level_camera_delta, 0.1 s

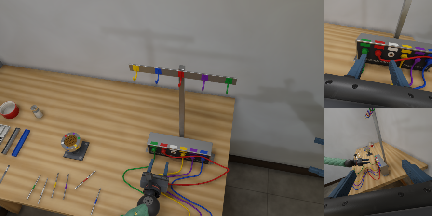R 472 951 436, -90 13 42, 43 4 90, 110. L -79 1188 520, 18 26 95, 97 9 -21, 55. Camera 2044, -5 82 56, 100 6 0

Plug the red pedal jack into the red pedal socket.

R500500500 L494470471500500500515
